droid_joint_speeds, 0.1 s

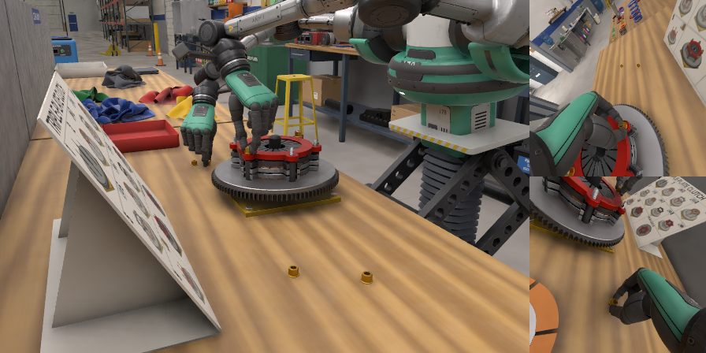R joints 109 60 -123 93 125 -37 -50, 531 -239 15, 0 0 -100, 49 87 0, 3, tips 14 34 125, 16 59 126, 6 45 63, -10 43 56, -22 42 51. L joints 112 -1 -116 61 107 -111 166, 517 38 120, 1 -1 -100, 35 -94 1, 3, tips 17 -34 124, 16 -60 126, 6 -45 63, -10 -43 56, -22 -42 51. Torso joints 229. Base. Camera 796 820 342, -35 -88 -32, -93 37 -1

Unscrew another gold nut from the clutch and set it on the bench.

[0.00, 0.00, 0.00, 0.00, -0.01, 0.00, 0.01, 0.95, -0.002, -0.021, 0.004, 0.000, 0.000, 0.000, 0.000, 0.000, 0.000, 0.000, 0.000, 0.000, 0.000, 0.000, 0.000, 0.23, 0.27, 0.01, 0.93, -0.67, 0.44, -1.00, 0.95, 0.001, 0.019, 0.003, -0.001, -0.010, 0.003, 0.000, 0.000, 0.000, 0.000, 0.000, 0.000, 0.000, 0.000, 0.000, 0.000, 0.000, 0.000, 0.00]
